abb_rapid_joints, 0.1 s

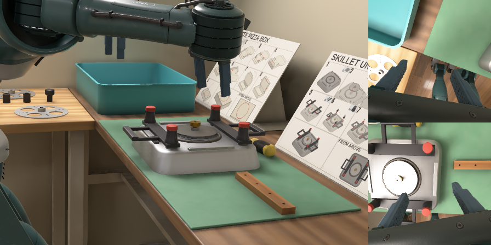R joints 84 47 -77 114 -100 94 -119, 450 -171 1001, 19 3 -98, 8 -100 -2, 80. L joints 104 67 -98 116 -83 92 -132, 401 296 1012, 1 0 -100, 0 -100 0, 80. Torso joints 400. Base. Camera -225 -1227 1241, 48 84 -25, 87 -48 6
T_ROB_R: MoveAbsJ [83.5,46.7,-76.6,114.0,-99.8,93.7,-118.9], vmax, fine, tool0;
T_ROB_R: g_MoveTo 80.1;
T_ROB_L: MoveAbsJ [103.9,67.1,-97.9,115.6,-83.1,91.7,-131.8], vmax, fine, tool0;
T_ROB_L: g_MoveTo 80.1;
Set_torso [400.5];
Set_base [0.0,0.0,0.0];

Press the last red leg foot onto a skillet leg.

T_ROB_R: MoveAbsJ [85.6,51.8,-73.4,126.5,-96.6,95.1,-118.1], vmax, fine, tool0;
T_ROB_L: MoveAbsJ [103.9,67.1,-97.9,115.6,-83.2,91.7,-131.8], vmax, fine, tool0;
